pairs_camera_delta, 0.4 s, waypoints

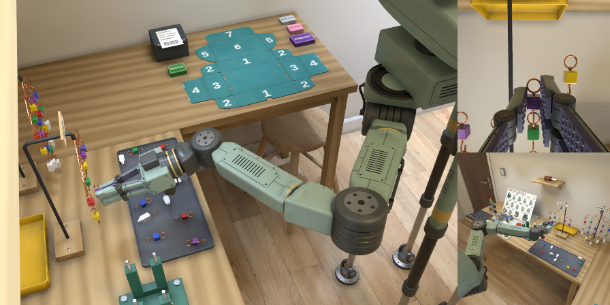R -268 87 1053, -92 39 -3, 31 66 -68, 13. Base. Camera 983, -4 -71 -71

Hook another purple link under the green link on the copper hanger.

position x=-12 y=+3 z=-2 rotation rx=+0.0 ry=-0.1 rz=+0.0 grip=-4 | base forward=+0 left=+0 turn_left=+0.0
